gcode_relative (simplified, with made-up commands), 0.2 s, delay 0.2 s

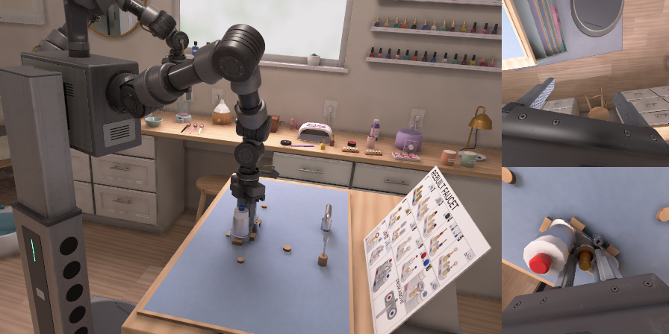R 173 -571 51, 0 0 -100, -32 -95 0, 36. L 457 -20 299, 0 0 -100, 0 100 0, 110. Base. Camera -699 -1145 619, 78 51 -36, 56 -82 6

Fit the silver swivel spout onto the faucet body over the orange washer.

T1 G91 G1 X4.7 Y-5.6 Z31.2 A0.0 B0.0 C1.7 S35.8
